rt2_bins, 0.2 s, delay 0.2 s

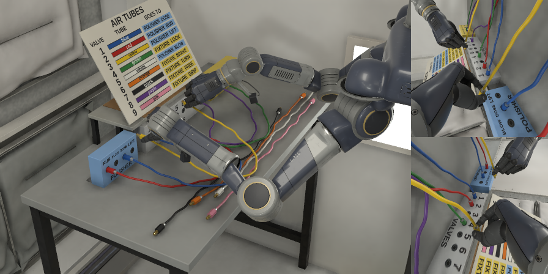R 662 15 115, 75 -14 -65, 18 98 -1, 1, tips 16 35 124, 16 57 126, 7 45 63, -10 43 56, -22 42 51. L 662 242 114, 76 -2 -65, 2 100 -1, 2, tips 15 -34 124, 16 -58 126, 7 -45 63, -10 -44 55, -22 -42 50. Base. Camera -170 1330 933, 44 -74 -52, -87 -50 -1

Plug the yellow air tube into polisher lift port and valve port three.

0 133 144 112 130 128 141 255 128 128 128 128 128 128 128 128 128 128 128 128 128 128 128 133 128 112 130 127 119 255 128 128 128 128 128 128 128 128 128 128 128 128 128 128 128 128 128 128
